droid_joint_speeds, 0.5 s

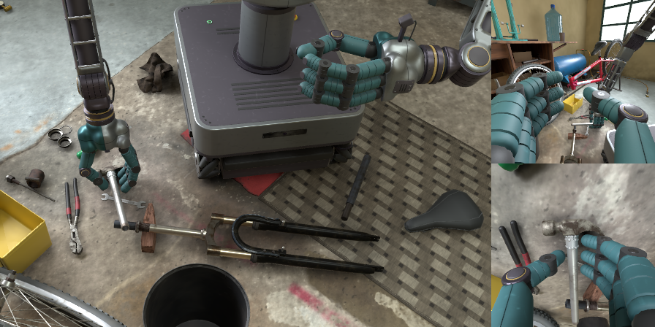R joints 89 114 25 51 71 -7 87, 272 -529 43, 22 3 -97, -11 99 1, 33, tips 0 -32 232, 37 29 234, 0 29 235, -37 29 235. L joints 65 107 57 85 -23 61 -25, 539 -57 687, -14 -99 -1, -99 14 0, 42, tips 0 37 232, 37 -34 234, 0 -33 234, -37 -34 234. Torso joints 22. Camera 1372 -420 1402, -62 18 -76, 20 98 7

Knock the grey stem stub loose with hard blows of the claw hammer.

[0.00, 0.00, 0.00, 0.00, 0.00, 0.00, 0.00, 0.90, 0.000, 0.013, 0.000, 0.000, -0.010, 0.000, 0.000, -0.012, 0.000, 0.000, -0.010, 0.000, 0.00, 0.00, 0.00, 0.00, 0.00, 0.00, 0.00, 0.79, 0.000, 0.000, 0.000, 0.000, 0.000, 0.000, 0.000, 0.000, 0.000, 0.000, 0.000, 0.000, 0.000]
